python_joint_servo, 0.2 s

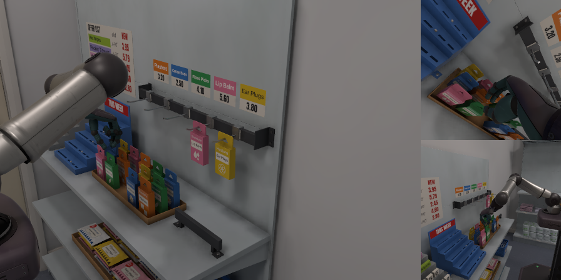R joints -9 64 71 88 -102 90 91, 498 347 150, 3 -26 -96, 100 -2 4, 13, tips 15 33 124, 24 61 125, 6 61 125, -10 40 66, -22 39 59. Torso joints 680. Base. Camera -1 -759 642, 60 71 -37, 77 -64 1
arm.servo_j([-0.160, 1.124, 1.246, 1.539, -1.775, 1.570, 1.594])
arm.gripper.move(0.013)
arm.move_thumb(0.015, 0.033, 0.124)
arm.move_index(0.024, 0.061, 0.125)
arm.move_middle(0.006, 0.061, 0.125)
arm.move_ring(-0.010, 0.040, 0.066)
arm.move_little(-0.022, 0.039, 0.059)
torso.move(0.680)
base.move(0.000, 0.000, 0.000)

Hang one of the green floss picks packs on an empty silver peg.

arm.servo_j([-0.170, 1.129, 1.241, 1.532, -1.779, 1.566, 1.598])
arm.gripper.move(0.014)
arm.move_index(0.024, 0.062, 0.125)
arm.move_little(-0.021, 0.039, 0.059)
